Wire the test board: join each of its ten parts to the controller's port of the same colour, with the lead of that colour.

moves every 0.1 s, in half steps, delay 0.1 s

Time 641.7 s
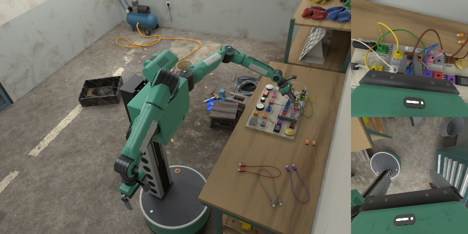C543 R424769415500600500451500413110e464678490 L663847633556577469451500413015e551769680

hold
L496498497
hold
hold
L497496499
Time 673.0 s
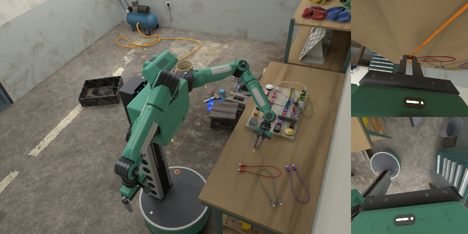C543 R424769412500600500451500413110e464678488 L579859544454571447576501435016e569779648

L496368502531512472500e507392488
L503366507535516470500e504392480
L514374520534520468500e499406480
L541398545529528468500e495430489
L568430572526536470500e490450503
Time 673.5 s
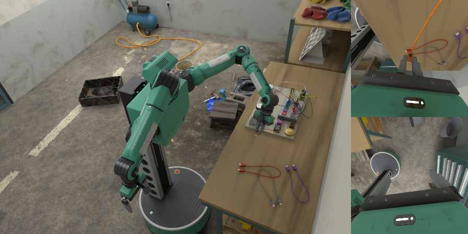C543 R424769412500600500451500413110e464678488 L582826547472593475566500425015e570752647

L583464591521540474500e489478514
L592486600516542477500e488492521
L596498603511544477500e488502526
L596498603510544475500e486506531
L593498602508544476500e485512534
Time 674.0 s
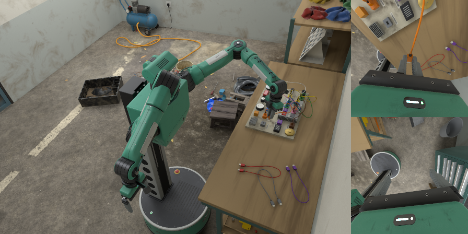C543 R424769412500600500451500413110e464678488 L606820571489599496535500406015e566746652

L595498601507544477500e483512535
L596500603506544475500e481514535
L597500602503542474500e480514536
L597500602500542473500e480518536
L597498602499544474500e478524537
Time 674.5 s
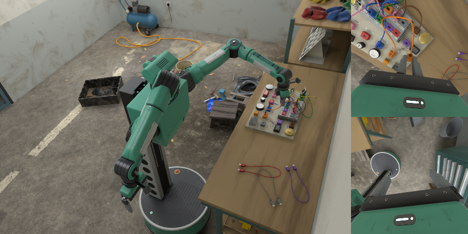C543 R424769412500600500451500413110e464678488 L631819598511599500497501400015e561749662

L595500601496544473500e483524530
L594510599493542472500e481526529
L582544583487538464500e480536532
L563578563485534459500
L534596539485522459500
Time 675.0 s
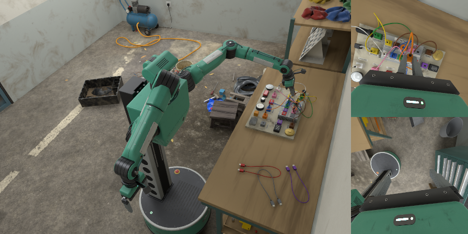C543 R424769412500600500451500413110e464678488 L655825622534593485461500408015e555755671

L512594516483512464500
L499578503486508471500
L497556499491506480500
L497532499495502489500
L497512499
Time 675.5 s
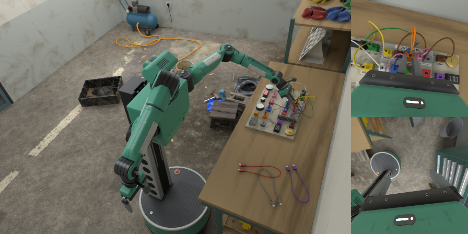C543 R424769412500600500451500413110e464678488 L658846625554579471451501413015e550765677

hold
hold
L509506482
L521514465
L517518470
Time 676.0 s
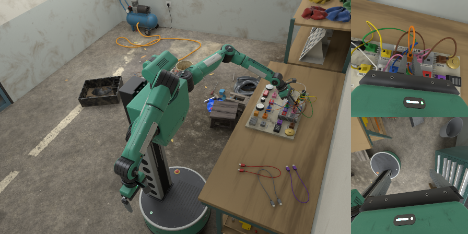C543 R424769412500600500451500413110e464678488 L660848623555578470451501413015e551766676

L506518488
L497512508e506498495
L496504520
L497500530
L496500533
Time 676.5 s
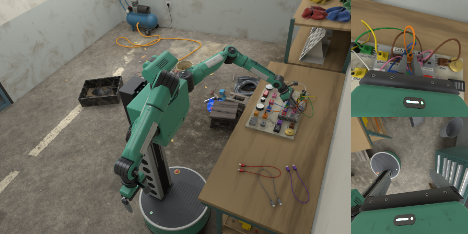C543 R424769412500600500451500413110e464678488 L662851622555578470451501413015e555767673

L498498523
L499498507500500500500
L499496489
L499496479
L499496483
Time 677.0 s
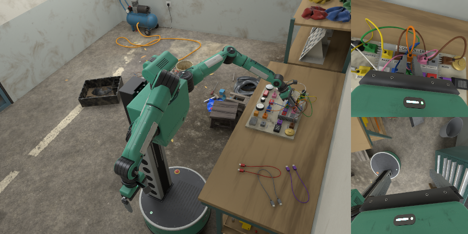C543 R424769412500600500451500413110e464678488 L662851625554578470451500413015e554768674

L497500493
L496506497
L496512497
L496512497
hold
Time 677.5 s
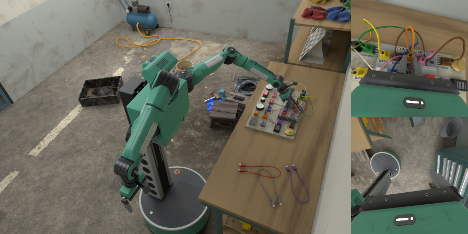C543 R424769412500600500451500413110e464678488 L662852624555578470452501412015e554768673

hold
L497504499
L496496497
L496494497
L497494495
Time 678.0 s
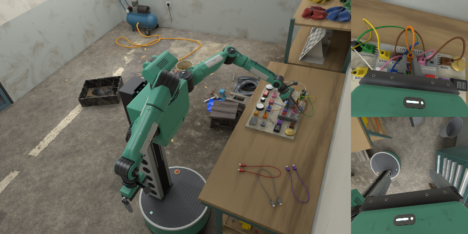C543 R424769412500600500451500413110e464678488 L662852623554578470451501413015e554768673

hold
L496498497
L497506499
L497512499
L497512499
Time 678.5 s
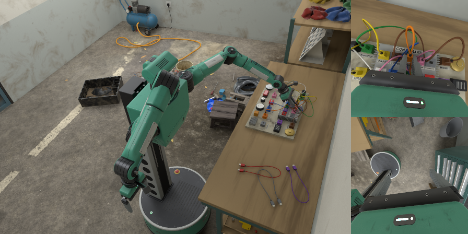C543 R424769412500600500451500413110e464678488 L662852623555578470451501413015e554768673

hold
hold
L497500499
L497490499
L495480503
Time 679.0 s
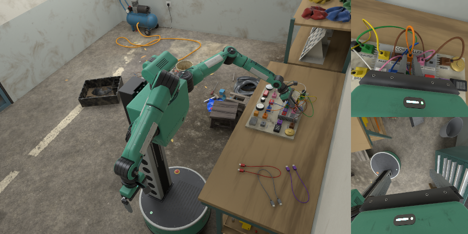C543 R424769412500600500451500413110e464678488 L662852623555578470451501413015e554768673

L491470504
L482470509
L478476510
L483486506
L493494503
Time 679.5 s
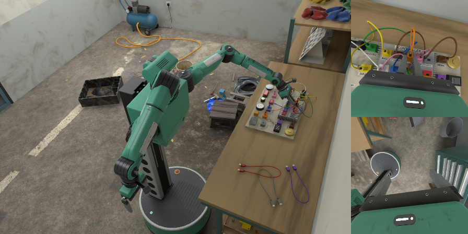C543 R424769412500600500451500413110e464678488 L659846625555578470452501413015e551766677

hold
hold
hold
L509504505
L518512509e521502479
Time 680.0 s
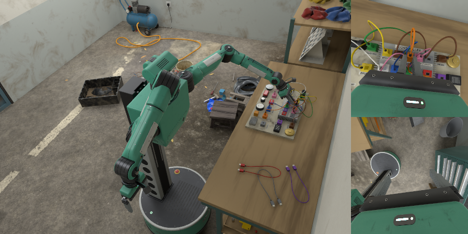C543 R424769412500600500451500413110e464678488 L659846625554578470451500413015e550766678

L514518507
L505518502
L498514492
L499504483
L498500472
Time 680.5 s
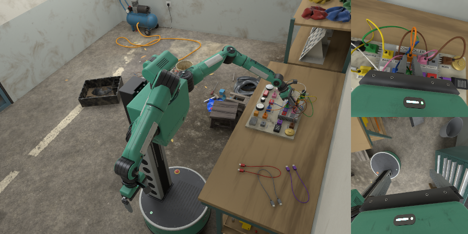C543 R424769412500600500451500413110e464678488 L662851625554578470451500413015e553767674

L498498468
L499498474
L497496490
L496496511
L497496521
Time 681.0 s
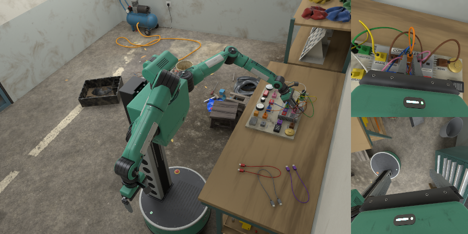C543 R424769412500600500451500413110e464678488 L662851620554579470451501413015e555767672

L497498517
hold
L497506499
L497512499
L496510500
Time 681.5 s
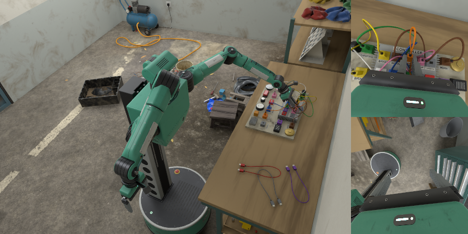C543 R424769412500600500451500413110e464678488 L662852623555578470451500413015e554768673

hold
hold
hold
L496502500
L496494502
L495492503
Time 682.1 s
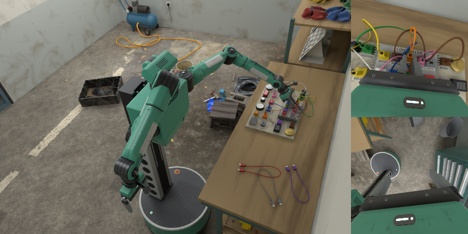C543 R424769412500600500451500413110e464678488 L662852623555578470451501413015e554768673

L492492502
hold
L496500500
L497506499
L497512499
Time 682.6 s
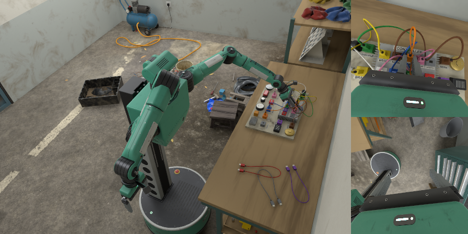C543 R424769412500600500451500413110e464678488 L661851623554578470451501413015e554768674

hold
L496510502
hold
hold
L498502501
L497494499
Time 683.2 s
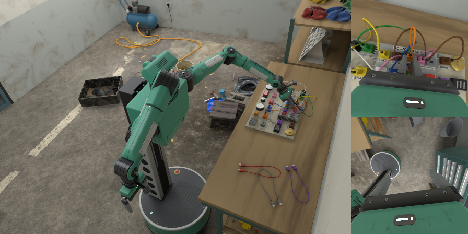C543 R424769412500600500451500413110e464678488 L661852623555578470451501413015e554768674

L501492497
L506492495e510494489
hold
L500498496
L497506499
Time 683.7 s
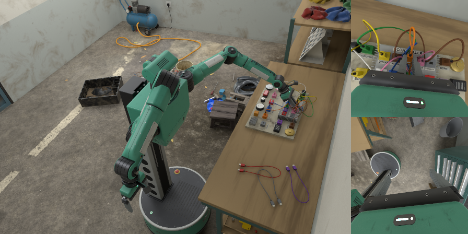C543 R424769412500600500451500413110e464678488 L662851623554579470451500413015e555767673

L498512501
hold
L498510501
hold
hold
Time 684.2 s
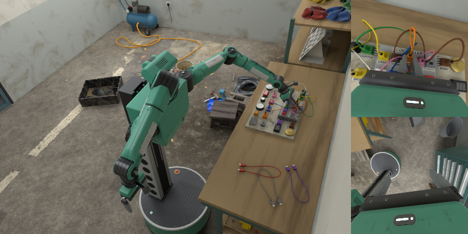C543 R424769412500600500451500413110e464678488 L662852623555578470452501413015e555768672

L498502501
L498494501
L493492499
L490492498
L490494498
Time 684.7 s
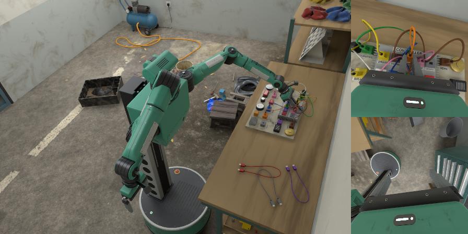C543 R425769412500600500451500413110e464678488 L662852623554579470451500413015e555767673

L495498498
L496506497
L497512499
L497510499
hold
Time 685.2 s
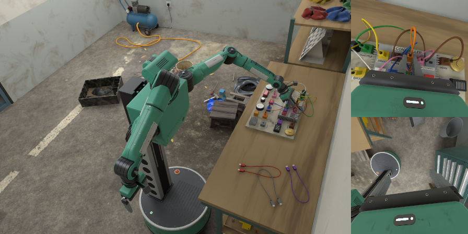C543 R424769412500600500451500413110e464678488 L661852623555578470451501413015e554768673

hold
L497502499
L497494499
L500492504
L502492508
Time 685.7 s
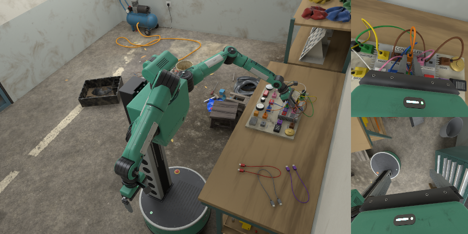C543 R425769412500600500451500413110e464678488 L662852623554578470451501413015e554768673

hold
L496500502
L498506501
L498512501
L497510499
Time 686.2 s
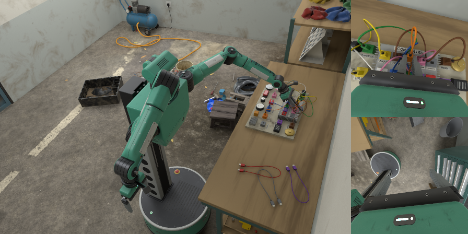C543 R424769412500600500451500413110e464678488 L662852624555578470451500413015e554768673

hold
hold
L497498499
L497488499
L493476499
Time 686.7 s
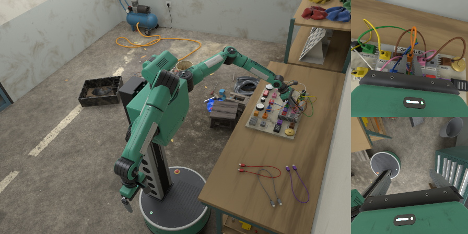C543 R424769412500600500451500413110e464678488 L662852624555578470451501413015e554768673

Re502502499 L488470499e495484507
L481472502
L479476508
L483486506
hold
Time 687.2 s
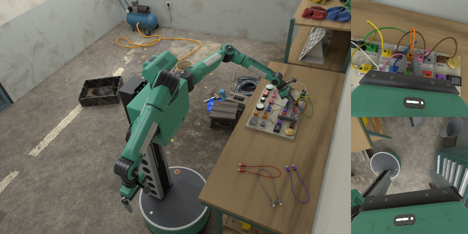C543 R424769412500600500451500413110e464678488 L659846625555578470452501413015e551765676

hold
hold
L499516498492500484500
L501530497484500472500
L507526497487500477500
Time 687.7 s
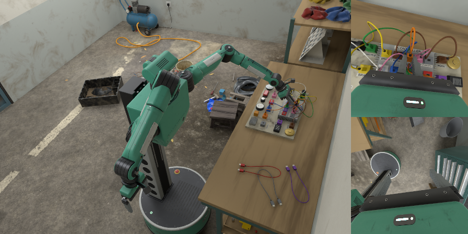C543 R424769412500600500451500413110e464678488 L659849625560573468451501413015e550766678

L514510491
L515502489
L509500491
L505500497
L500500500
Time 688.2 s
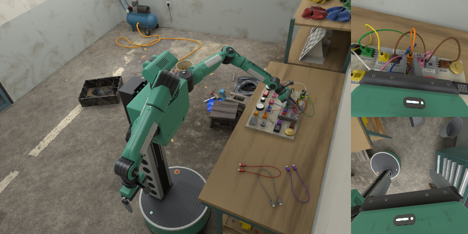C543 R424769412500600500451500413110e464678488 L662851623564568464451500413015e552769676

L496506500
L496512500
L497510499
hold
hold
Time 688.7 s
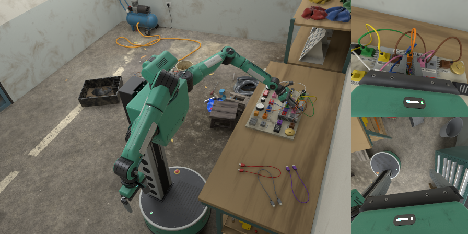C543 R424769412500600500451500413110e464678488 L662852623565567464451500413015e552770676

L497510499501500502500
hold
hold
L497502499
L497494499
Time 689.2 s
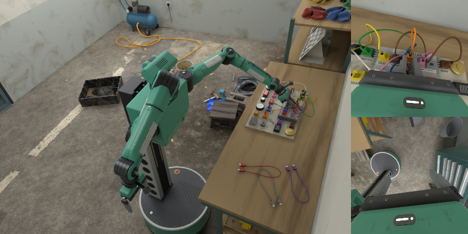C543 R424769412500600500451500413110e464678488 L662852623565567464452501413015e552770676

L498492496
L502492495
L500496496
hold
L497506499
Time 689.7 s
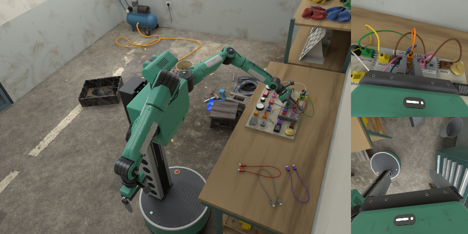C543 R424769412500600500451500413110e464678488 L663852623564568465451500413015e552769675

L497512499
hold
hold
hold
L497512499
L496518497
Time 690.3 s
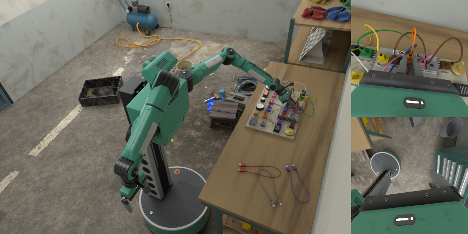C543 R424769412500600500451500413110e464678488 L663852622565567464451500413015e552770675

L498526496
L498530496
L497530499
hold
hold
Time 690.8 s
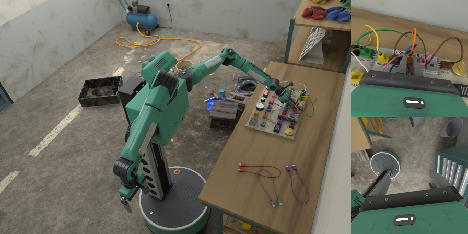C543 R423769412500600500451500413110e465678488 L663853622566565464452501413015e553771675

hold
L498532496
L498534496
L498536496
hold
hold
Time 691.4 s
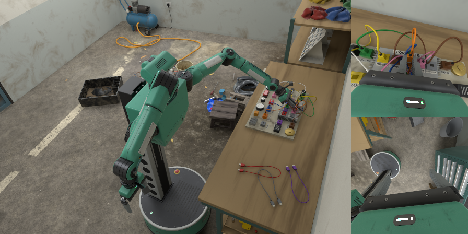C543 R423769412500600500451500413110e465678488 L663853622567565464452501412015e553771674

L500530496507500514500
L500526496510500522500e522492476
L502524495511500523500e525492473
L502524495509502520500e522494472
L500524496503502507500e511508486
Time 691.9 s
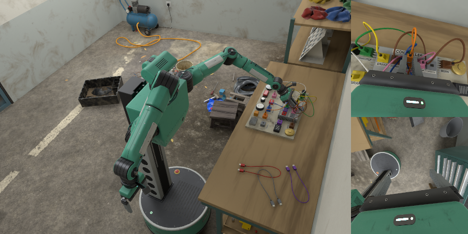C543 R424769412500600500451500413110e465678488 L664853622559574468452501412015e555769672

L496522497497502493500e500510500
L495522498490500485500e490516511
L493522499489500481500
L493524499490500483500
L493524499491500486500
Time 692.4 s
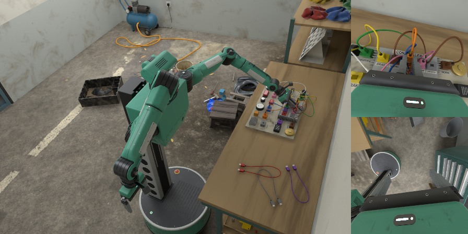C543 R424769412500600500451500413110e465678488 L663853622568563463452501413015e553770674

L496524497500500500500
L498522496507500514500
L500522496509500520500
L501522493509502518500
L500522496
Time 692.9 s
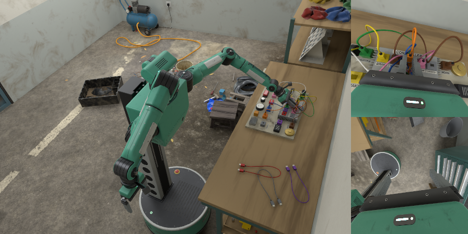C543 R424769412500600500451500413110e465678488 L663853622568563463452501412015e552771675

L500522496504500509500
hold
hold
L498500496
L498480496
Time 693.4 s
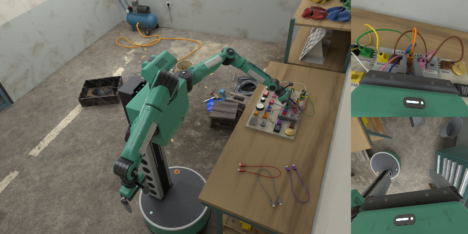C543 R424769412500600500451500413110e465678488 L663853622566566464452501413015e553771675

L496468497
L495458498e496480506
L486450502
L475466508
L481488507
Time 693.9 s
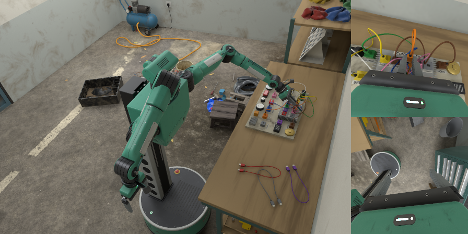C543 R424769412500600500451500413110e464677488 L661847623565568465452501413015e551766677

hold
hold
hold
hold
hold
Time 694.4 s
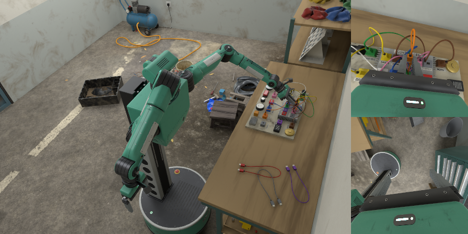C543 R425769412500600500451500413110e464678488 L660846624564568465452500413015e549766679

L496496500
L496496500
L496496500
hold
hold
L513506485
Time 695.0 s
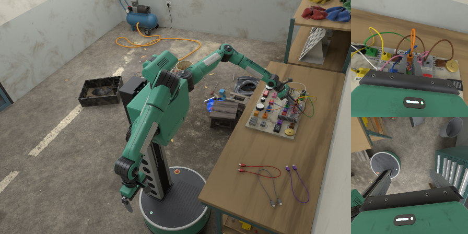C543 R424769412500600500451500413110e464678488 L660846624565568465452500413015e549766679

L530518475
L525524477
L507520492
L490510507
L483500515
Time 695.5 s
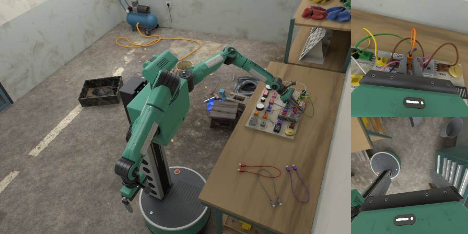C543 R425769412500600500451500413110e464678488 L665851620564568465452500413015e554768674

L477498522
L475498523
L483500515
L493498503
L504498489
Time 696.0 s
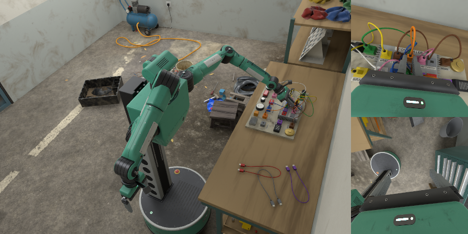C543 R424769412500600500451500413110e464678488 L660851625565568464452500413015e550768678

L509496482
L507496486
L502498495
L497506499
L496510500
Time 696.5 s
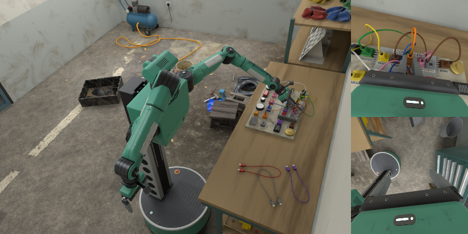C543 R424769412500600500451500413110e464678488 L662852623564568465451500413015e552769676

L497508499
hold
hold
hold
L497514499
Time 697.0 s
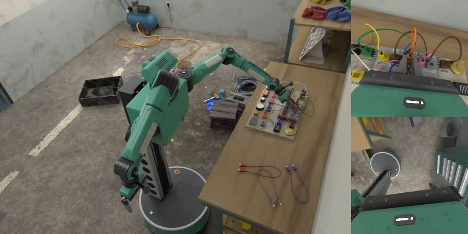C543 R424769412500600500451500413110e464678488 L662852623565567464452501412015e552769675

L497518499
L497524499
L497528499
L497530499
hold
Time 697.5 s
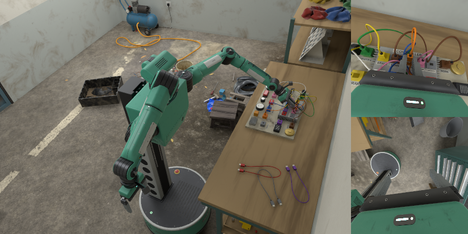C543 R423769412500600500451500413110e464678488 L662852623566566464452501412015e552770675

hold
hold
L496512500
L496496500e502486499
L494492501
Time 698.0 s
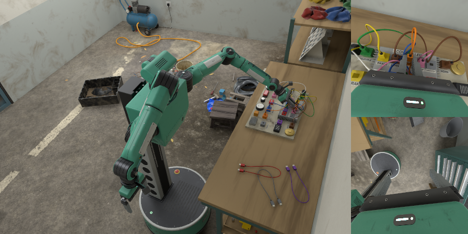C543 R424769412500600500451500413110e465678488 L662852623566566464452501412015e552770675

L492492502
L489494501
L493496499
L497506499
L497512499
